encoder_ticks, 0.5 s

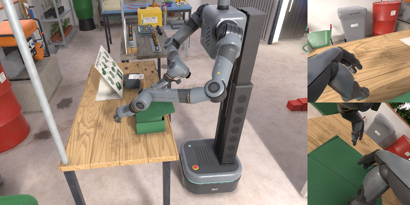R joints 50 10 -86 98 11 -89 96, 425 163 928, 1 0 -100, 100 9 1, 96, tips 17 -12 122, 29 105 124, 6 105 125, -18 105 121. L joints 18 47 -33 88 54 -35 38, 627 242 887, 3 -51 -86, -100 -8 1, 47, tips 17 -15 124, 26 -78 125, 6 -79 125, -15 -78 121. Torso joints 773. Base. Camera 495 1281 1655, -3 -83 -55, -100 6 -3
2615,2162,1068,3160,2172,1040,3140,96,17,-12,122,29,105,124,6,105,125,-18,105,121,2249,2578,1673,3053,2666,1654,2480,47,17,-15,124,26,-78,125,6,-79,125,-15,-78,121,773,0,0,2048

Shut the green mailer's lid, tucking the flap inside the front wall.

2592,2158,1027,3132,2133,1068,3170,96,17,-11,122,29,104,124,6,105,125,-18,104,121,2229,2519,1661,3053,2590,1677,2526,47,17,-15,124,26,-78,125,6,-78,124,-16,-79,121,773,0,0,2048
